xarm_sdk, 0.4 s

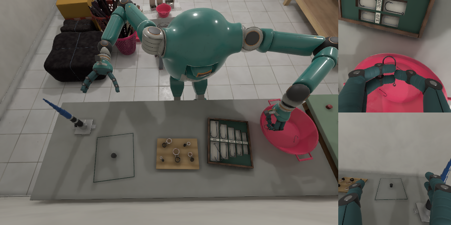R 266 -501 986, 99 -6 -14, -4 -99 12, 126, tips 0 -75 146, 12 74 147, -12 74 147. L 470 319 827, 21 2 -98, -98 4 -20, 0, tips 0 8 129, 12 -6 130, -12 -6 130. Base. Camera 700 -221 1567, -43 4 -90, 10 99 -1
right.set_servo_cartesian([265.5, -501.0, 985.7, 140.7, -79.4, 36.3])
right.set_gripper_position(850)
right.move_thumb(0.0, -74.9, 145.6)
right.move_index(11.5, 73.7, 146.7)
right.move_middle(-11.5, 73.7, 146.7)
left.set_servo_cartesian([469.8, 318.9, 826.7, -168.2, 1.5, -92.1])
left.set_gripper_position(0)
left.move_thumb(0.0, 7.7, 128.7)
left.move_index(11.5, -6.0, 129.9)
left.move_middle(-11.5, -5.6, 129.9)
base.move(0.0, 0.0, 0.0)

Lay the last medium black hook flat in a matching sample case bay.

right.set_servo_cartesian([265.7, -501.1, 985.3, 140.7, -79.4, 36.3])
right.move_index(11.5, 73.6, 146.8)
right.move_middle(-11.5, 73.6, 146.8)
left.set_servo_cartesian([471.8, 224.5, 826.6, -175.2, -6.0, -53.8])
left.move_thumb(0.0, 5.8, 127.6)
left.move_index(11.5, -5.2, 129.4)
left.move_middle(-11.5, -4.6, 129.2)
